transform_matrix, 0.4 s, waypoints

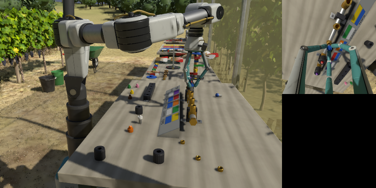R 568 -228 122, 0 0 -100, -95 31 0, 15, tips 0 -12 199, 12 8 199, -12 8 199. Base. Camera 328 -1156 387, 2 95 -31, 100 -2 0
matrix: -0.309 -0.951 -0.001 0.568 -0.951 0.309 -0.002 -0.228 0.002 0.001 -1.000 0.122; gripper: 0.015; thumb: 0.000 -0.012 0.199; index: 0.012 0.008 0.199; middle: -0.012 0.008 0.199
base: 0.000 0.000 0.000

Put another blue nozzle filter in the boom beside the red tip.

matrix: -0.309 -0.951 -0.002 0.568 -0.951 0.309 0.006 -0.228 -0.005 0.004 -1.000 0.108; gripper: 0.000; thumb: 0.000 -0.008 0.198; index: 0.006 0.003 0.197; middle: -0.007 0.005 0.197
